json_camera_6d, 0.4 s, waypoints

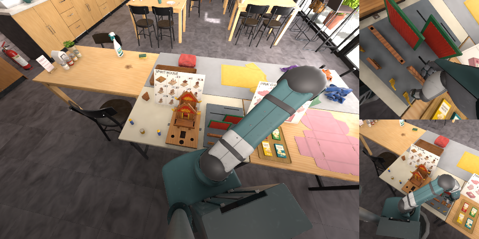R 446 130 837, -5 93 36, 7 -35 93, 30, tips 16 29 124, 22 73 98, 5 75 105. Base. Head -17 58. Camera 864, 0 -53 -85
{"arm": {"position": [0.446, 0.130, 0.837], "rotation": [-0.996, -0.073, 0.044, 0.067, -0.355, 0.932], "gripper": 0.030, "thumb": [0.016, 0.029, 0.124], "index": [0.022, 0.073, 0.098], "middle": [0.005, 0.075, 0.105]}, "base": [0.000, 0.000, 0.000], "head": [-0.296, 1.012]}

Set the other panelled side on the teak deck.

{"arm": {"position": [0.447, 0.131, 0.837], "rotation": [-0.996, -0.072, 0.045, 0.067, -0.356, 0.932], "gripper": 0.006, "thumb": [0.019, 0.055, 0.116], "index": [0.022, 0.073, 0.098], "middle": [0.005, 0.075, 0.105]}, "base": [0.000, 0.000, -0.001], "head": [-0.305, 1.012]}
